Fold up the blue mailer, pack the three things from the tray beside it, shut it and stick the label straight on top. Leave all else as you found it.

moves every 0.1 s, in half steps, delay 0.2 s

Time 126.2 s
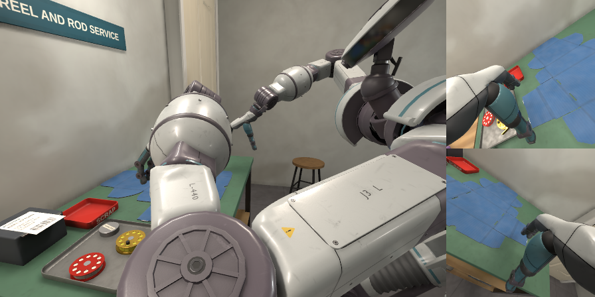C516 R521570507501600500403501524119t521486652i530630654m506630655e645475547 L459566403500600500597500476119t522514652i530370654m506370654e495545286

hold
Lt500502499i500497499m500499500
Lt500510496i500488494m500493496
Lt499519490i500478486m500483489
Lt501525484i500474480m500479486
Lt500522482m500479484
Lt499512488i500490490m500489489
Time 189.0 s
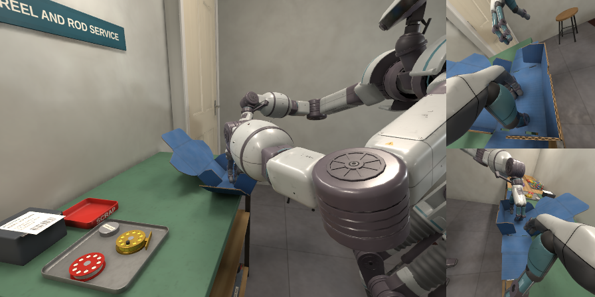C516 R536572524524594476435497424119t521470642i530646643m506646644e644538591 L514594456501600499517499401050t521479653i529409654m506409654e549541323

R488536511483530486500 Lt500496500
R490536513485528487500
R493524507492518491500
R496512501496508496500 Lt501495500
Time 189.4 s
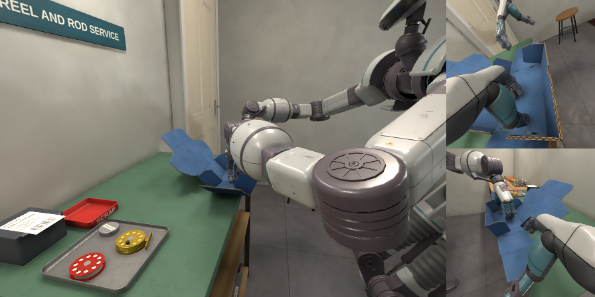C516 R535579526527587458419497442119t522470642i530646643m506646644e648540591 L514594456500600499517499401050t521479653i529408654m506408654e549541323

Lt501494500i500502501m500500501
Lt501493500
Lm500501500
Re499518493 Lt501494500i500501500
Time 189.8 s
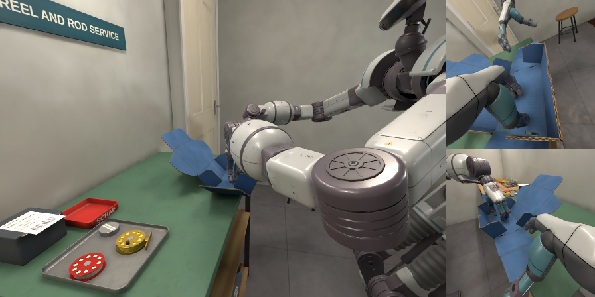C516 R535581526527585454415498447119t522470642i530646643m506646644e649540591 L514594456500600499517499401050t521479653i529409654m506409654e549541323

R494504500e499538484 Lt501496500m500499500
Re499550479 Li501500500
Re499554476 Lt501497500
Re498556472
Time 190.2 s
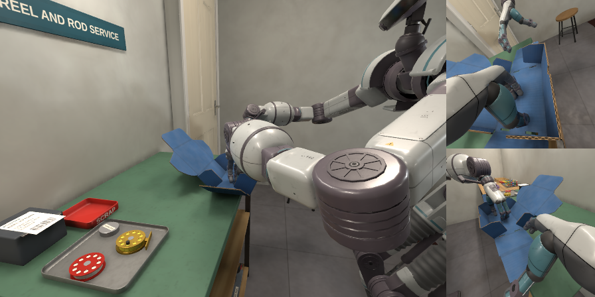C516 R535581526527585454415498447119t522470642i530646643m506646644e650547589 L514594456501600499517499401050t521479653i529409654m506409654e549541323

Re495556469 Lt500497500
Re492556466 Lt500496500
Re491558462
Re489556460
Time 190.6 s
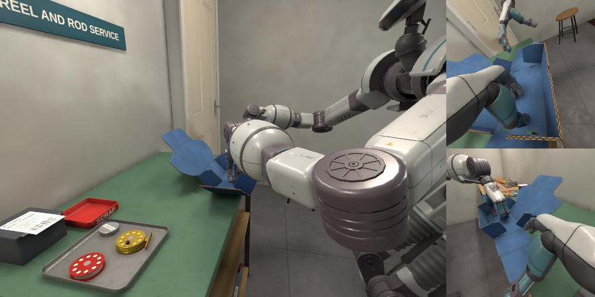C516 R535581526527585454415498447119t522470642i530646643m506646644e649559582 L514594456500600499517499401050t521479653i530409654m506408654e549541323

hold
hold
hold
hold
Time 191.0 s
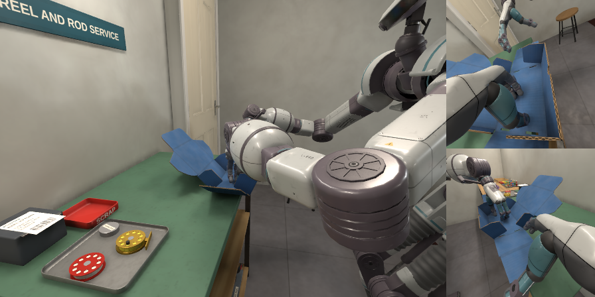C516 R535581526526585454415498447119t522470642i530646643m506646644e648566577 L514594456500600499517499401050t521479653i530409654m506408654e549541323

R475512497490506496500 L500542497
R455520494478512491500 L500544497
R446526493473516490500
R446524493475516491500
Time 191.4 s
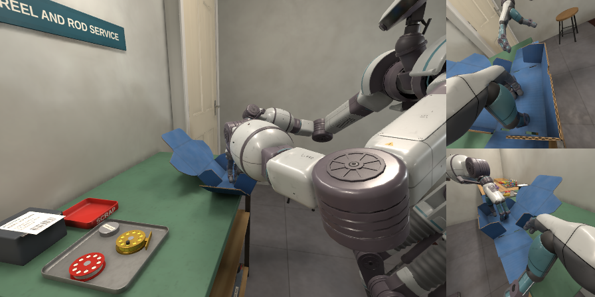C516 R532582525527582449414497449119t522470642i530646643m506646644e645569574 L514594456500600499517499401050t521479653i530409654m506408654e549541323

R449524493476516490500 L500546494t500495500
R449524493476516490500 Lt500494500i500501500
R448524492475516491500
R449524488475516491500
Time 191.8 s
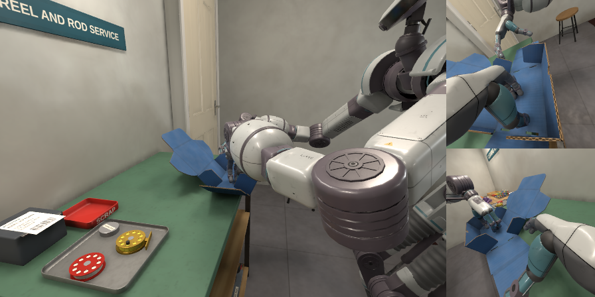C516 R521585523526568431408495461119t522470642i530646643m506646644e639575567 L514594456500600499517499401050t521479653i530409654m506408654e548541323

R454524470475516491500 Lm500500501
R461524448476516493500 Lt500493500
R471522433480514494500
R479516432485510495500
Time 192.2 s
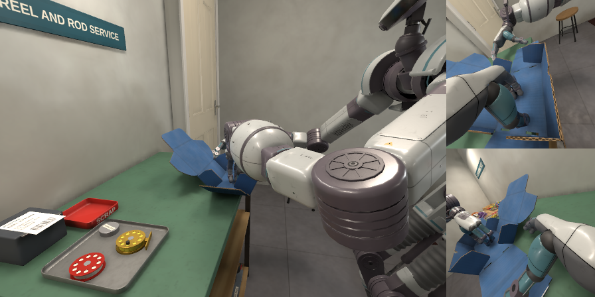C516 R511589517521551417404495472119t522470642i530646643m506646644e635582559 L514594457500600499517499401050t521479653i530409654m506409654e548541323

R491510439489510497500
R507508449493512498500 Lt500494500
R525506462496514501500
R537504472497516503500
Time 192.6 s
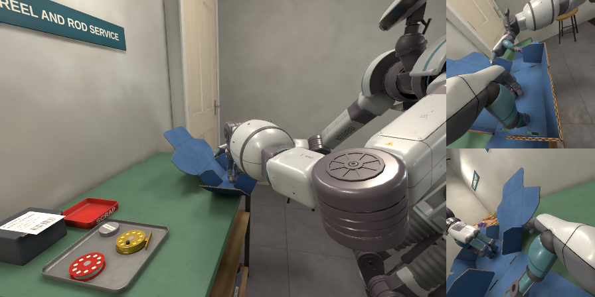C516 R509590503515542410402495481119t522470642i530646643m506646644e638589553 L514594456500600499517499401050t521479653i530409654m506409654e548541323

R540504478497516503500 Lt500495500
R537506481497516506500
R531508481497516506500 Li500501501
R526510481497518506500i500499500
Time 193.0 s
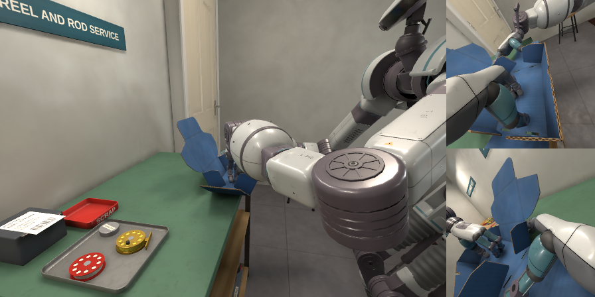C516 R517590496503541409401492493119t522470642i530647643m506646644e654593552 L514594457500600499517499401050t521479653i530409654m506409654e548541323

R513510479498522507500 Lm500499500
R503510477498526507500 L500546494t500495500
R499504479499528501500 Lt500496500i500499500
R496496482499526493500 Lt500497500
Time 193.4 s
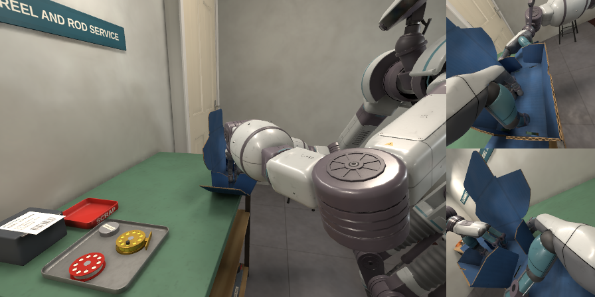C516 R521591492487539409401487509119t522470642i530647643m506646644e666598548 L514594457500600499517499401050t521479653i530409654m506409654e549541323

R490486487495518483500i500497501
R487480493493512479500 Lt500495500i500500501
R489488497496506484500i501497502 Lt501493500i500501501m500501501
Rt502500501 Lt501492499i500502500m500501500
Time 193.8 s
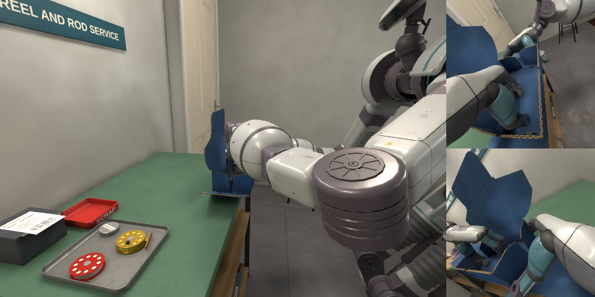C516 R521589489475538411403495525119t520470642i529647642m506646644e669598547 L514594457500600499517499401051t521480653i530409654m506408654e548541323

R493504501500500497500 Li500502500
Lt501494500i500501500
R493504501t503500500
Rt502500500m500498501 Lt501493500
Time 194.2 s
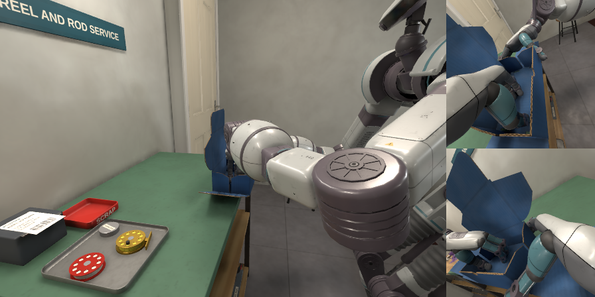C516 R520588489475539411404500527119t520469642i530645643m506646644e668598547 L514594457500600499517499401050t521480653i530409654m506408654e549541323

Ri500501500m500495504
R493504498
Rm500495504
R492504497t501506502i500495502m500500499 L499540496
L496512504
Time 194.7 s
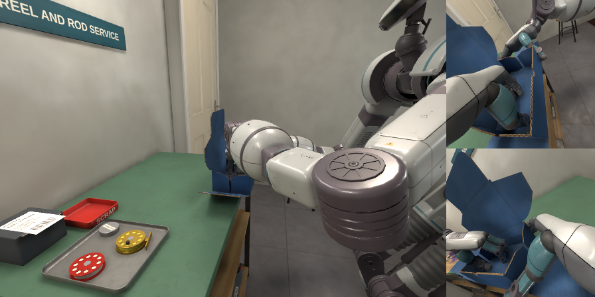C516 R520588489475539411404500527119t521469642i530647643m506642648e668598547 L514594457500600499517499401050t521480653i530409654m506409654e548541323

L493476513e489486508
R494504497 L494432514501502501500m500499500e483468508
L497398506t500497500i500503500m500503500e483456503
Rt499504502i499495503m500499501 L503398492501504504500t500490498i500508499m500505499e490456490
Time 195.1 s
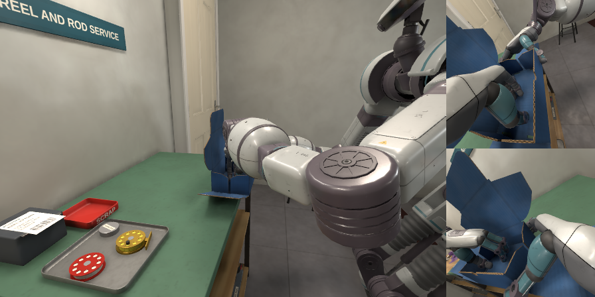C516 R519588488476539411404501527119t522473643i530644644m506643646e667598547 L512588459501600499516499401043t522473653i530410654m506409654e546538325

Rt499504502i499494503m500498501 L503424483503504506500t499500501i500501501m500502501e497466483
Rt500505502i500493503 L500466489501502504500t499502501m500499501
Rt501507503i500493503m500497501 Lt500495500i500503500m500502500
Lt500500501i500501500m500502500
